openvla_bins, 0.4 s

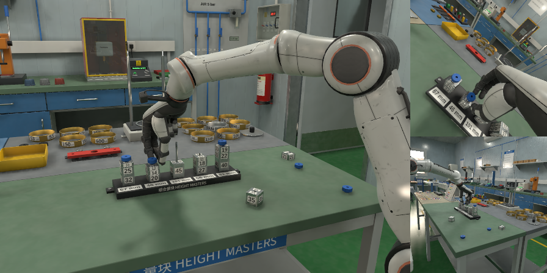R -139 58 1015, -1 96 28, -55 -24 80, 24, tips 22 44 176, 34 90 178, 8 89 177, -14 61 79, -31 59 72. Base. Camera 1219, 1 -96 -29

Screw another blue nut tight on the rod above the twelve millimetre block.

98 131 120 128 128 128 49 128 126 128 128 128 128 128 129 128 127 125 135 129 127 132 128 128 128
